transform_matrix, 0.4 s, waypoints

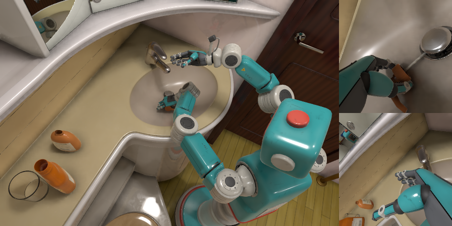R 439 187 1113, -15 98 -11, 88 8 -46, 63, tips 10 -8 81, 14 69 82, 3 70 83, -8 70 80, -19 69 68. L 480 173 771, -4 2 -100, -40 -92 0, 32, tips 16 -14 83, 14 -46 84, 2 -65 82, -9 -76 78, -22 -75 63. Camera 6 412 1630, 44 -24 -87, -31 -94 10
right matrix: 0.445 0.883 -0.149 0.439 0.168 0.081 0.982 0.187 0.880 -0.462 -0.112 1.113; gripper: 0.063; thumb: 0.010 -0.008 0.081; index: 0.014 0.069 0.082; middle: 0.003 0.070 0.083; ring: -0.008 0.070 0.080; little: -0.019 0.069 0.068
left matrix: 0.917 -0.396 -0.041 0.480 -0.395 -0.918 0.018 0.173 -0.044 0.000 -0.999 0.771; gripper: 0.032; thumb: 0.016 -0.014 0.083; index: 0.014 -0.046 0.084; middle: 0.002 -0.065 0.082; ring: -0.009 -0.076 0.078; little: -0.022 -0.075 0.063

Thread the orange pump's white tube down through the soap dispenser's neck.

left matrix: 0.917 -0.396 -0.054 0.477 -0.395 -0.918 0.019 0.174 -0.057 0.004 -0.998 0.774; gripper: 0.017; thumb: 0.015 -0.022 0.082; index: 0.014 -0.038 0.082; middle: 0.003 -0.065 0.082; ring: -0.009 -0.075 0.078
